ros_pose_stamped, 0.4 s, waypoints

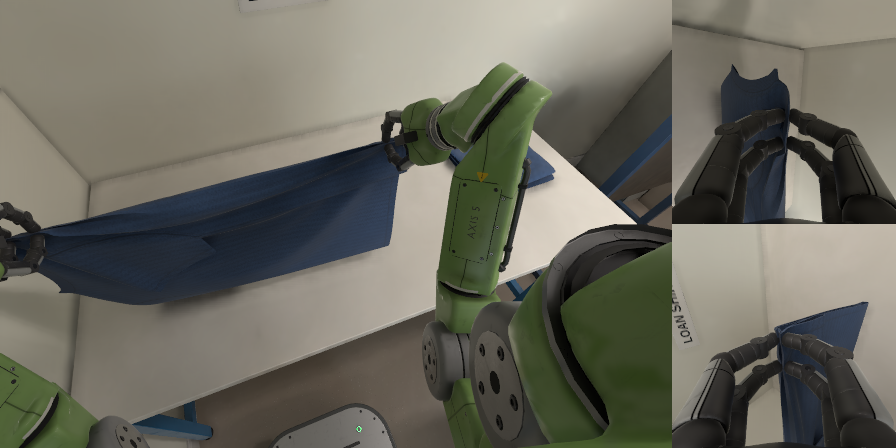R 493 -286 402, 70 0 -71, -71 0 -70, 1, tips 18 -12 146, 18 5 142, -18 7 143, -18 -10 145. L 490 311 402, 70 1 -71, 71 0 70, 0, tips 18 10 145, 18 -6 143, -18 -7 144, -18 9 145. Base. Head -20 54. Camera 101 -25 789, 55 -20 -81, -34 -94 0
right_pose: {position: {x: 0.4934, y: -0.2858, z: 0.4024}, orientation: {x: -0.655, y: 0.653, z: -0.270, w: 0.269}}
right_gripper: {position: 0.0013}
right_thumb: {thumb_x: 0.0181, thumb_y: -0.0118, thumb_z: 0.1460}
right_index: {index_x: 0.0184, index_y: 0.0055, index_z: 0.1424}
right_middle: {middle_x: -0.0184, middle_y: 0.0072, middle_z: 0.1430}
right_ring: {ring_x: -0.0184, ring_y: -0.0095, ring_z: 0.1450}
left_pose: {position: {x: 0.4904, y: 0.3114, z: 0.4020}, orientation: {x: 0.653, y: 0.655, z: 0.270, w: 0.265}}
left_gripper: {position: 0.0004}
left_thumb: {thumb_x: 0.0184, thumb_y: 0.0100, thumb_z: 0.1449}
left_index: {index_x: 0.0184, index_y: -0.0064, index_z: 0.1435}
left_middle: {middle_x: -0.0184, middle_y: -0.0067, middle_z: 0.1435}
left_ring: {ring_x: -0.0184, ring_y: 0.0089, ring_z: 0.1449}
base: {forward: 0.0000, left: 0.0000, turn_left: 0.000}
head: {pan: -0.350, tilt: 0.949}

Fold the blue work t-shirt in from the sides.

right_pose: {position: {x: 0.4834, y: -0.2858, z: 0.4685}, orientation: {x: -0.634, y: 0.634, z: -0.313, w: 0.313}}
right_gripper: {position: 0.0000}
right_thumb: {thumb_x: 0.0182, thumb_y: 0.0112, thumb_z: 0.1329}
right_index: {index_x: 0.0184, index_y: -0.0209, index_z: 0.1258}
right_middle: {middle_x: -0.0184, middle_y: -0.0203, middle_z: 0.1261}
right_ring: {ring_x: -0.0184, ring_y: 0.0212, ring_z: 0.1251}
left_pose: {position: {x: 0.4816, y: 0.3121, z: 0.4690}, orientation: {x: 0.631, y: 0.635, z: 0.317, w: 0.313}}
left_gripper: {position: 0.0000}
left_thumb: {thumb_x: 0.0184, thumb_y: -0.0110, thumb_z: 0.1334}
left_index: {index_x: 0.0184, index_y: 0.0220, index_z: 0.1258}
left_middle: {middle_x: -0.0184, middle_y: 0.0214, middle_z: 0.1258}
left_ring: {ring_x: -0.0184, ring_y: -0.0228, ring_z: 0.1252}
